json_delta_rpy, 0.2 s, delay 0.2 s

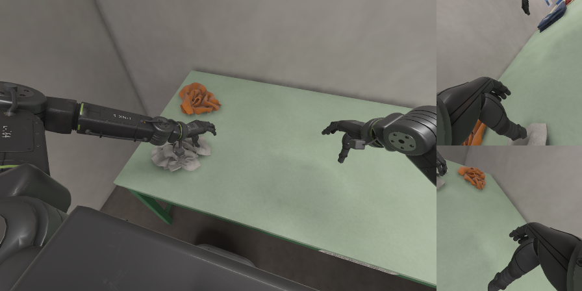R 505 -213 1023, 0 0 -100, 94 35 0, 81, tips 13 -11 103, 18 89 104, 3 90 105, -10 90 102, -23 85 87. L 505 190 897, 25 -21 -94, -74 59 -33, 66, tips 12 0 105, 17 -78 105, 3 -78 105, -10 -79 102, -23 -80 90. Base. Head 17 54. Camera 123 22 1435, 56 17 -81, 29 -96 0

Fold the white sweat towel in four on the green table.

{"right": {"position": {"x": 0.3, "y": -0.4, "z": -0.2}}, "left": {"position": {"x": -0.4, "y": 1.8, "z": -5.5}, "rotation": {"roll": 2.0, "pitch": 2.8, "yaw": 5.4}}}
